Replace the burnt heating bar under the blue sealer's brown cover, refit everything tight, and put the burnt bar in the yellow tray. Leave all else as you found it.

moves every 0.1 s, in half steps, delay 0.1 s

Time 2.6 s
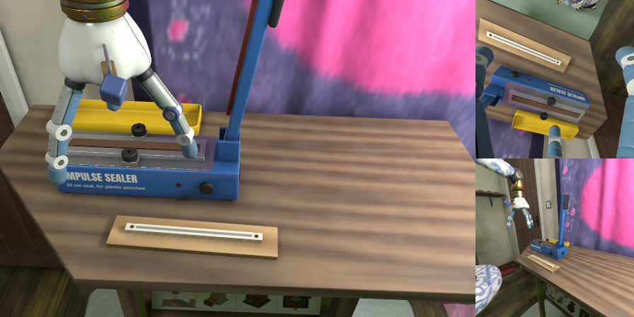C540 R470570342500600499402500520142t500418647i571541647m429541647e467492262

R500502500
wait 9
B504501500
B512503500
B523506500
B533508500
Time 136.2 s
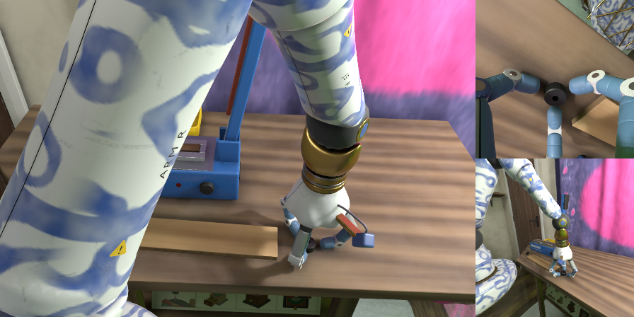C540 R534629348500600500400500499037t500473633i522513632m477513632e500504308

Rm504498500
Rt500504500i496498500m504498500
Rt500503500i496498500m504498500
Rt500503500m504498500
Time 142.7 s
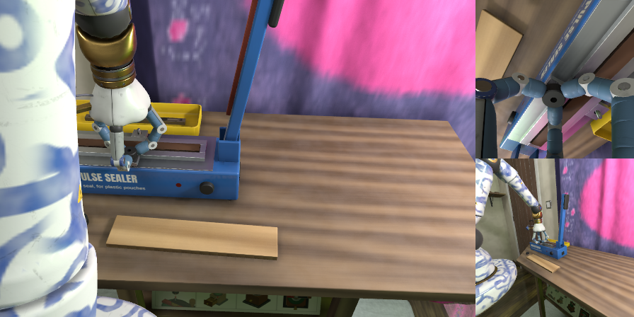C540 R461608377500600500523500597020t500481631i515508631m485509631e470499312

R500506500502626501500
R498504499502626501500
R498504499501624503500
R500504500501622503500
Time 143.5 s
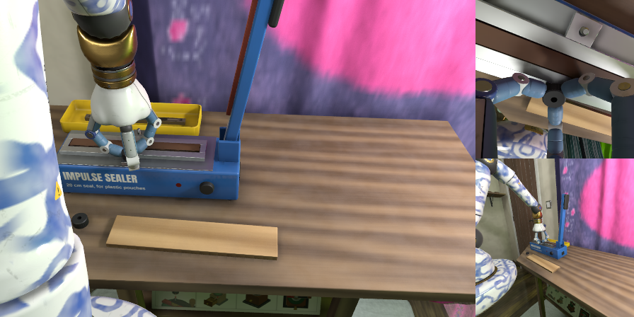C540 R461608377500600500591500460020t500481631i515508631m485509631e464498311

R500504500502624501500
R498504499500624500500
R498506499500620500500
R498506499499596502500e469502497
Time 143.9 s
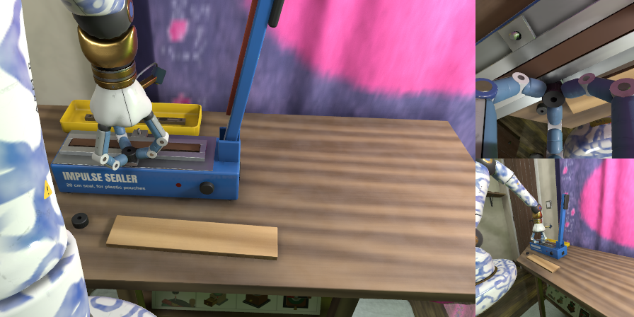C540 R461608377500600500529500404020t500481631i515508631m485509631e461498311

R498508499499568502500e440506499
R497508501500550500500e421512499
R497506501500530500500e441510497
R499506502500514500500
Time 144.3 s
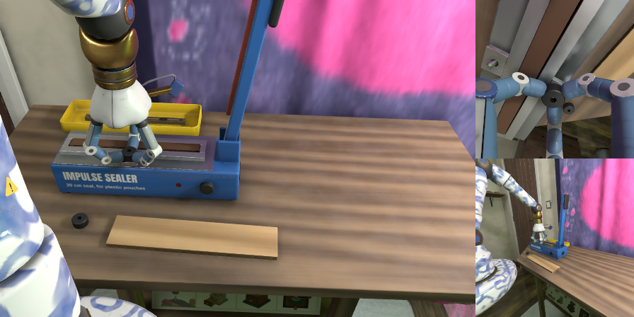C540 R461608377500600500491500400020t500481631i515508631m485508631e449500311

hold
hold
R499506502500498500500i493497497m506497497
R499506502500496500500t500501499i497499499m502499499e492500498
R497506501500494500500t500499500i501500500m499500500e487502499
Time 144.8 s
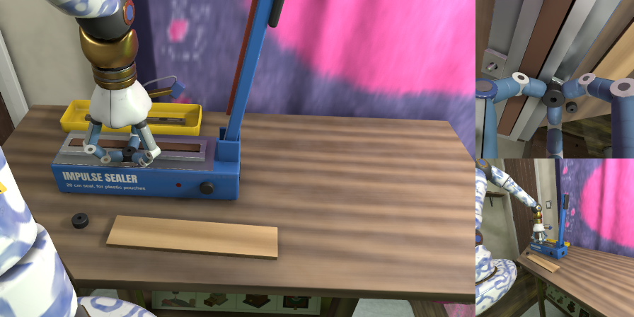C540 R461608377500600500490500401020t500481631i515508631m485508631e448500311

R496506502500490500500i501500500m499500500e489502498
R497504501501466498500t500498500i501501500m498501500
R499500502501438498500t500498500i501501500
R499500502501408498500
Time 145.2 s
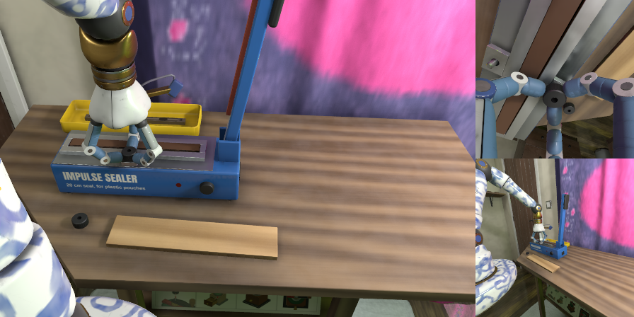C540 R461609377500600500501500400023t500479631i517510631m483509631e447501311

R501500503500388500500
R500502500500378500500
R500502500501376498500i500498499
R500502500501376498500
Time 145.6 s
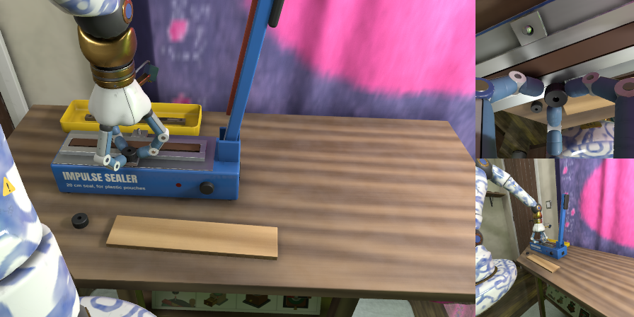C540 R461608377500600500568500427026t500478631i518511631m482509631e451500311

R500502500501376498500
R500502500500376500500
R500502500498376499500
R500502500499376497500i499500500
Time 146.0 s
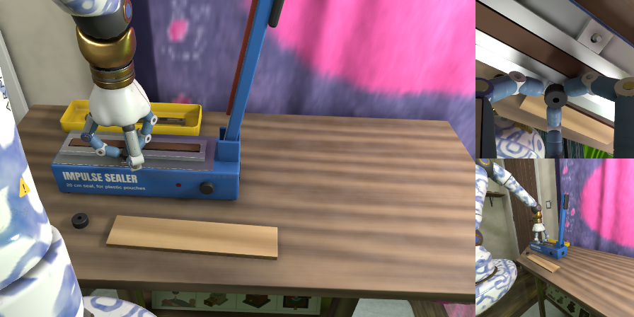C540 R460608377500600500600500507026t500478631i518509631m482510631e456499310

R500502500501374498500
R500502500500376500500
R500502500500376500500m501501500
R500502500500376500500
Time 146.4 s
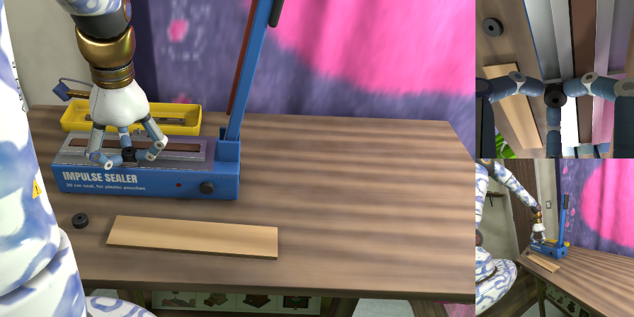C540 R461608377500600500558500582026t500478631i517509631m481509631e459498310

R500502500499376497500
R500502500499376497500
R500502500498374499500
R500502500500376500500
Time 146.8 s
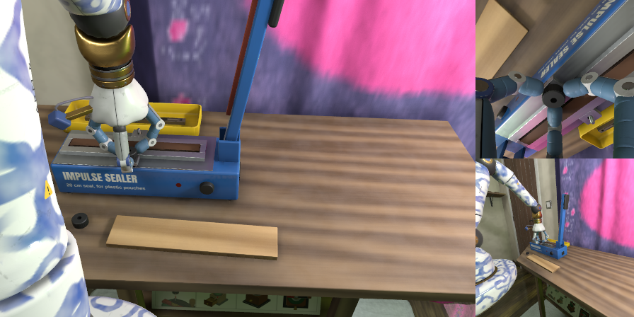C540 R460608377500600500462500593026t500478631i517509631m482511631e463498311

R500504500501376498500
R500504500501374498500i501501500m499500500
R500502500498376499500t500500501i502501501m499500501
R500502500498376499500t500499501i502502501m498501501
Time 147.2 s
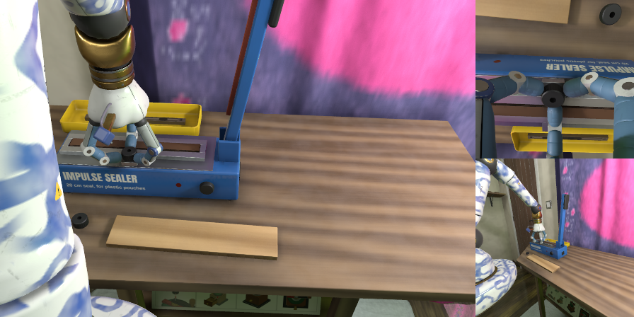C540 R460608377500600501408500540026t500478631i517510631m482511631e465498311

R500502500501376498500i502501501
R501502498501376498500i501501501
R501502498499376497500
R500502500498376499500
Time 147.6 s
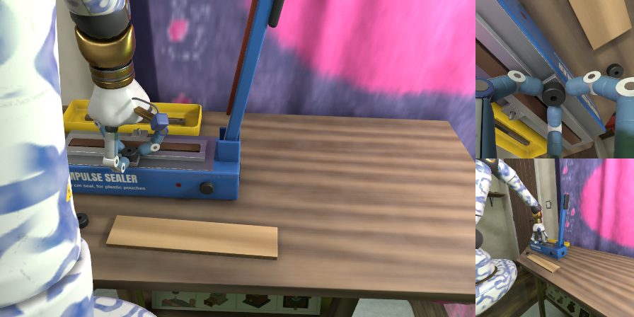C540 R460608377500600500417500444029t500477632i520511632m480511632e469498311

R500502500498378499500t500503500i498499500m502499500
R500504500500396500500t500505500i496498500m504498500
R500504500500420500500
R500502500500452500500t500500499i499499499m501499499
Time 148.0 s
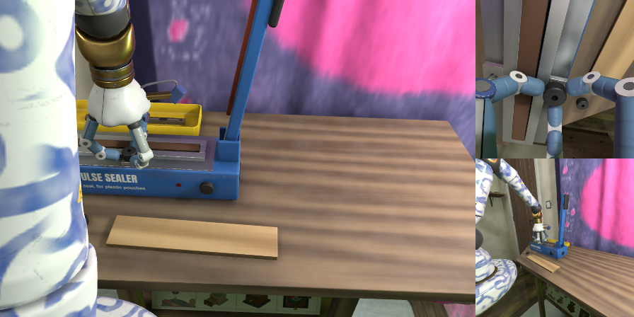C540 R460608377500600500475500403026t500480632i518510632m482511632e472499311

R500502500500484500500t500502498i496497497m503498497
R500502500500522500500t500505496i492495494m507496495
R500502500500556500500t500504498i495496496m504498497
R500500500502586501500t500504499i494497498m504497499
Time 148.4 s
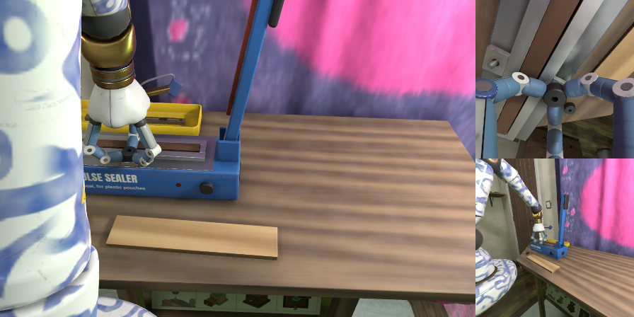C540 R460608377500600500485500401020t500482631i516509631m485509630e472499312

R500500500502606501500i494497497m504497498
R500502500500614500500t500505498i493496496m505496497
R498502499499618502500t500506497i492496495m507496496
R498502499501616503500i492495495
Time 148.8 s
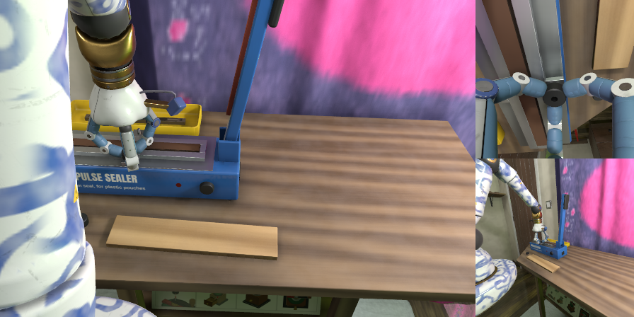C540 R460608377500600500421500438020t500482632i516509632m485508631e469498311

R500502500502618501500
R498502499500618500500i492496495
R498502499499616502500
R498502499499616502500
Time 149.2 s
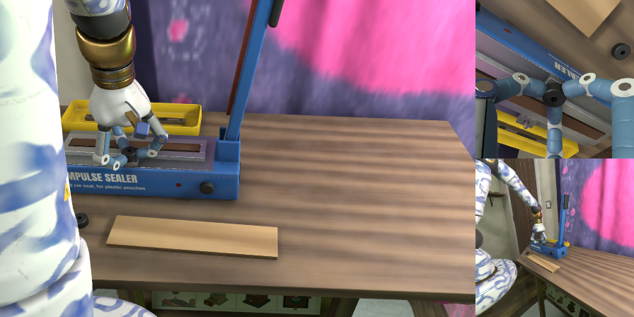C540 R461608377500600500402500517019t500481632i515509631m485508631e466498311

R498502499499616502500
R498502499502616501500
R498502499502618501500
R498502499499618502500
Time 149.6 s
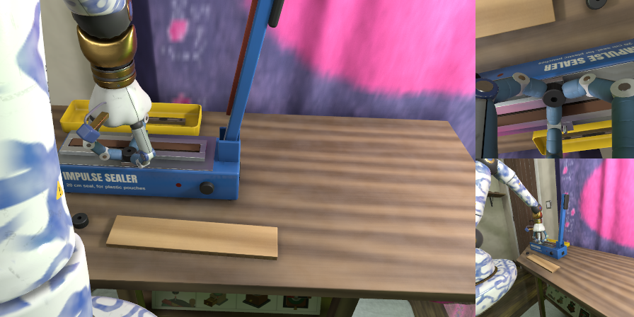C540 R461608377500600500446500584019t500482632i515509631m485508631e464498311

R498502499499618502500i494496496e480498495
R498502499500618500500
R497502498502616501500
R498502499501616503500
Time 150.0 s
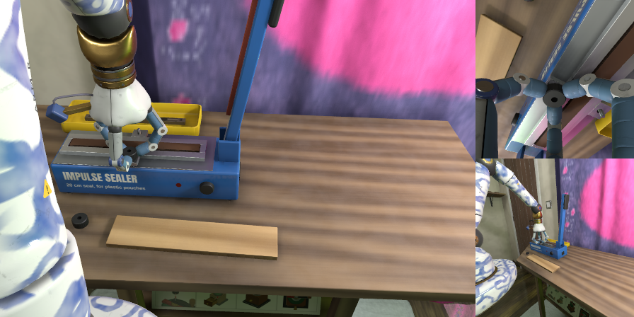C540 R461608377501600500527500596019t500482632i515510632m485509631e460498311

R497502501501616503500
R497502501500618500500
R497502501500618500500t500504497i494496496m506496496
R497502501499618502500
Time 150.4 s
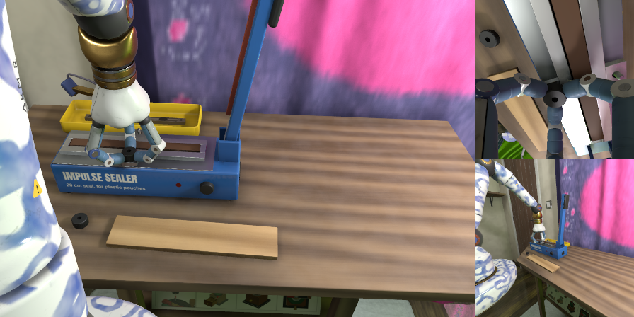C540 R461608377500600500589500545020t500483632i515510632m485509631e458499311

R497502501501618503500i495496496
R497502501500616500500t500504498
R497502501500618500500
R497502501500618500500i493495495m507495495
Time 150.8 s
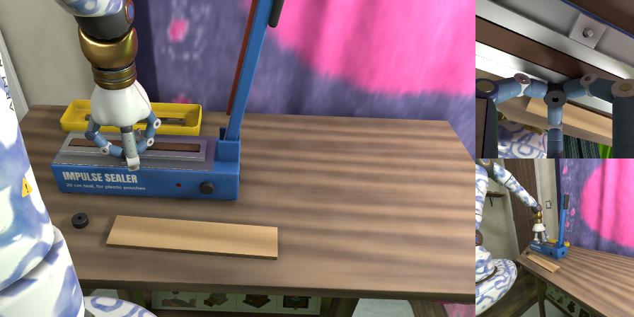C540 R461609377500600500593500464020t500483631i516510632m485509631e454499311

R500504500500618500500e474502496
R500504500499616502500t500504497
R499502502499614502500
R499502502500598500500t500505497i492495495
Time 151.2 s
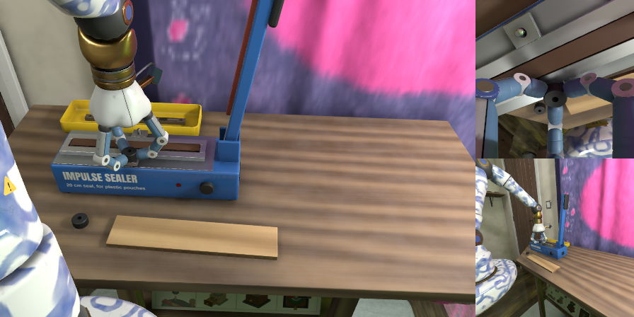C540 R461609377500600500535500406020t500482631i516509632m486509630e449500311

R498502499500576500500e477504495
R498502499500544500500
hold
hold
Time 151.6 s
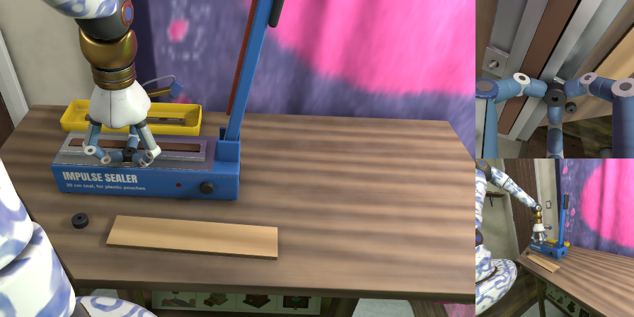C540 R461609377500600500489500401020t500482631i516509632m486509630e446501311

hold
R500502500500496500500t500503499i495498498m503498498
Rt500499500i499500500m501500500e494500499
R500502500500494500500i501500500m499500500
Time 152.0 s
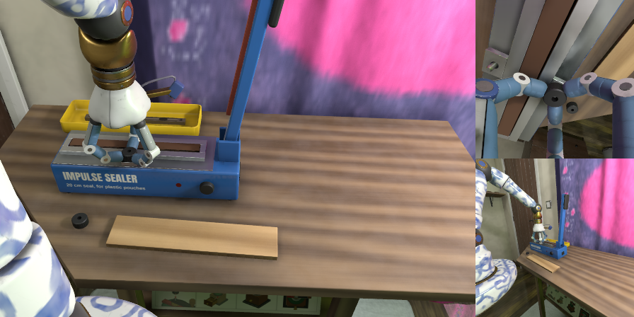C540 R461608377500600500490500400021t500481632i516510632m485509631e446501311

R500504500500490500500t500498500i502500500m499501500
R500504500500466500500t500498500i502501500m498501500e502500497
R500502500500438500500i502501500
R500500500501410498500
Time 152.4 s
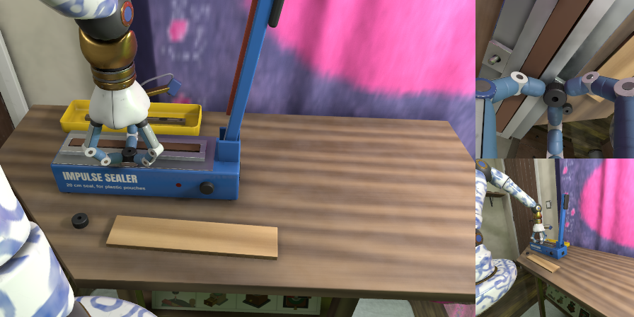C540 R460609377500600500514500401025t500479632i519511632m484510631e446501311

R502502501501388498500t500499500
R500502500501378498500m499501500
R500502500501376498500t500499500m498501501
R500502500501376498500m498501501
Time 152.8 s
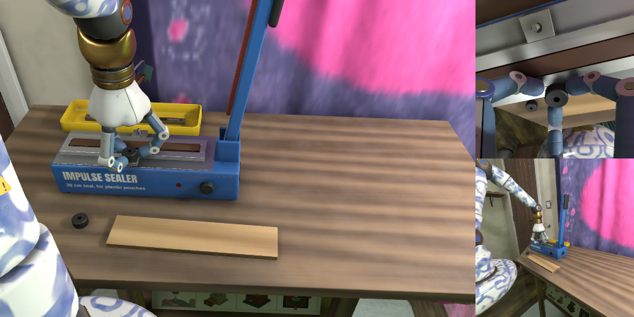C540 R460609377500600500582500443027t500478632i520511632m483511631e451500311

R500502500500374500500m498501501
R500502500498374499500t500499501
R502502501501376498500
R500502500501378498500
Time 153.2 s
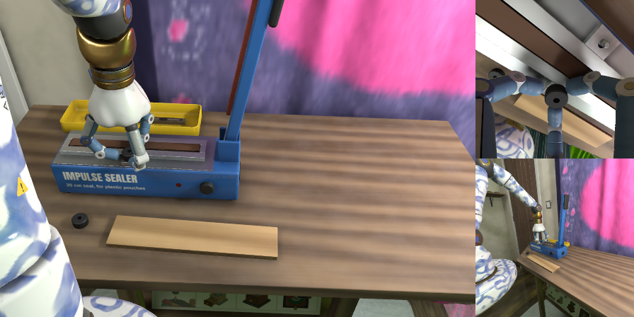C540 R460609377500600500596499529029t500477632i519511632m481511632e455499311

R500502500500376500500i500501501
R500502500498376499500
R502502501498376499500
R500502500501376498500i501500500
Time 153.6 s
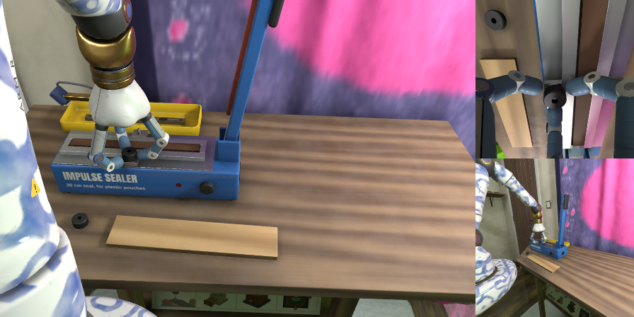C540 R460609377500600500538500593029t500477633i519512633m481511632e459499311

R500502500501376498500
R501502498500376500500
R500502500498376499500
R500502500498376499500
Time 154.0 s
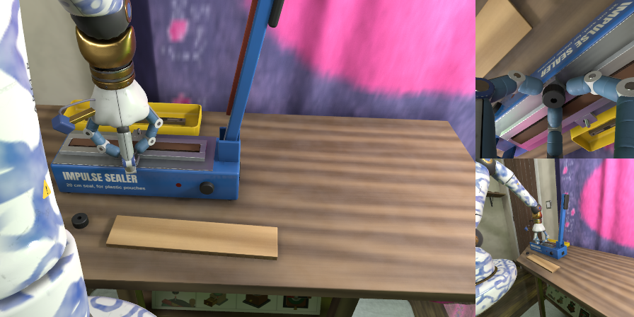C540 R461609377500600500453500588030t500477633i520512633m481511632e462498311

R500502500501376498500
R500502500501376498500
R500502500499376497500
R500502500498376499500
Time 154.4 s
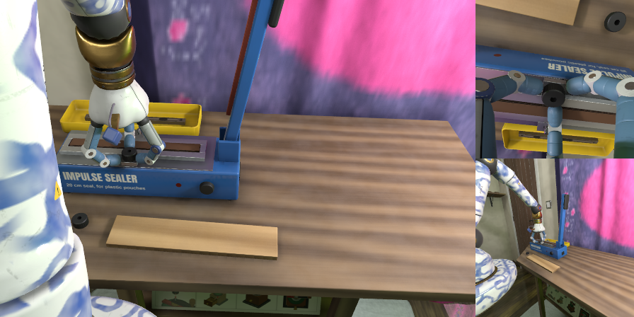C540 R460608377500600500404500529030t500477633i520512633m481511632e465498311

R500502500498376499500
R501502498500376500500
R500502500501378498500
R500502500501376498500
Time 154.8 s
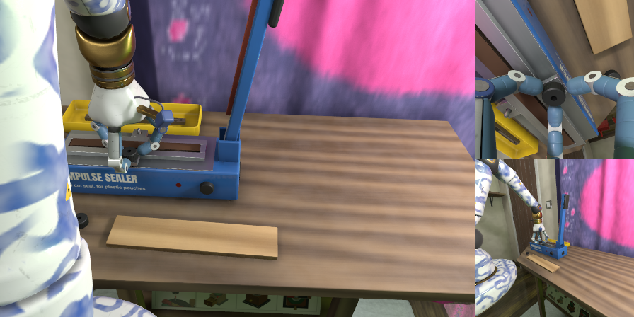C540 R460608377500600500424500436030t500477633i520512633m481511632e469498311

R500502500498378499500t500503500i498499500m502499501
R501504498498394499500t500505500i496498500m503498501
R500504500500418500500t500505500i496498500m504497500
R500502500500452500500t500504500i496498500m504498500
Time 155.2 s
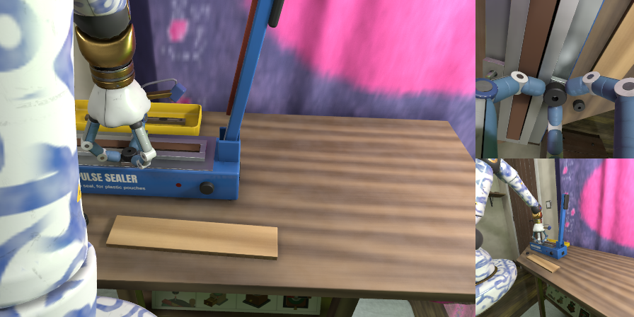C540 R460609377500600500488500401023t500481633i517510633m483510633e471499312

R500502500500482500500t500503497i495497496m505497496
R498502499500522500500t500507494i490493492m510494492
R498502499502556501500t500508493i488492490m512493490
R500500500502586501500t500507496i490494494m509495494
